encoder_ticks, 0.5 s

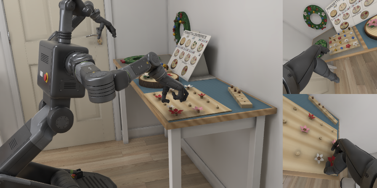R joints 109 104 -93 131 60 -75 60, 384 -467 48, 0 -1 -100, 86 -50 1, 27, tips 16 18 107, 16 76 108, 6 43 74, -10 41 66, -22 39 60. L joints 117 73 -62 102 85 -98 28, 477 394 265, 0 0 -100, -100 0 0, 96, tips 15 12 123, 21 -106 124, 4 -106 125, -13 -107 122, -28 -104 102. Torso joints 158. Base. Camera -377 -1479 501, 48 82 -30, 85 -52 -5
3291,3230,994,3540,2727,1192,2733,27,16,18,107,16,76,108,6,43,74,-10,41,66,-22,39,60,3374,2874,1340,3210,3016,935,2363,96,15,12,123,21,-106,124,4,-106,125,-13,-107,122,-28,-104,102,158,0,0,2048

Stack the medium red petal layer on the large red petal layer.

3275,3313,1005,3511,2740,1227,2682,27,16,17,107,16,76,107,6,43,74,-10,41,66,-21,39,60,3374,2875,1340,3211,3016,935,2363,96,15,12,123,21,-106,124,4,-106,125,-13,-107,122,-28,-104,102,158,0,0,2048
